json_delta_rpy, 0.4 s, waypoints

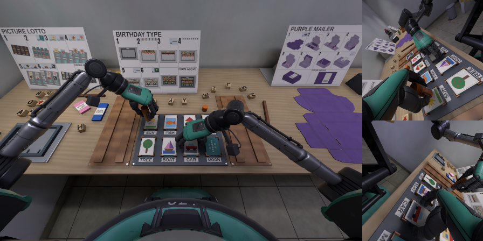R 324 -40 36, 0 2 -100, 0 100 2, 59, tips 15 8 124, 24 82 125, 6 83 125, -10 41 59, -21 40 53. L 431 141 98, 0 0 -100, -1 100 0, 18, tips 15 -31 124, 24 -65 125, 6 -63 125, -10 -43 55, -22 -42 50. Base. Head 0 48. Camera 128 0 492, 57 0 -82, 0 -100 0

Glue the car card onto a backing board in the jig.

{"right": {"position": {"x": 0.6, "y": -29.1, "z": 5.8}, "rotation": {"roll": -3.5, "pitch": 0.0, "yaw": 0.0}, "grip": 0.69, "thumb": {"thumb_x": 0.1, "thumb_y": -1.9, "thumb_z": 0.0}, "index": {"index_x": 0.0, "index_y": 4.5, "index_z": 0.0}, "middle": {"middle_x": 0.0, "middle_y": 4.5, "middle_z": 0.0}, "ring": {"ring_x": 0.0, "ring_y": -1.2, "ring_z": 6.0}, "little": {"little_x": 0.6, "little_y": -2.0, "little_z": 4.7}}, "left": {"position": {"x": -0.1, "y": 0.0, "z": 0.2}, "grip": 0.03, "thumb": {"thumb_x": 3.0, "thumb_y": -25.8, "thumb_z": -9.9}, "index": {"index_x": -2.7, "index_y": 15.7, "index_z": -5.2}, "middle": {"middle_x": -0.1, "middle_y": 10.1, "middle_z": -4.0}, "ring": {"ring_x": -0.4, "ring_y": 0.4, "ring_z": 0.2}, "little": {"little_x": 0.5, "little_y": 0.3, "little_z": 0.6}}, "base": {"forward": -0.1, "left": 0.1, "turn_left": 0.0}, "head": {"pan": 0.0, "tilt": -0.1}}
